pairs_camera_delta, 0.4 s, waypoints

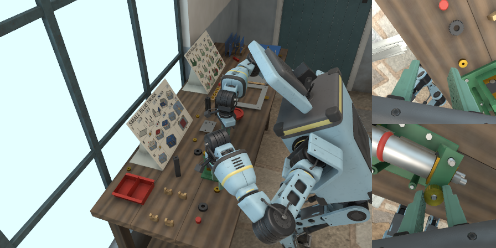R 189 51 1413, 7 78 62, -27 -58 76, 26. L 122 220 1128, 8 78 62, -41 -54 74, 42. Base. Camera 1083, -7 -78 -62

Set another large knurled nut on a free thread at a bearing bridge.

R: position x=+0 y=+0 z=+0 rotation rx=+0.1 ry=+0.8 rz=+0.6 grip=+16
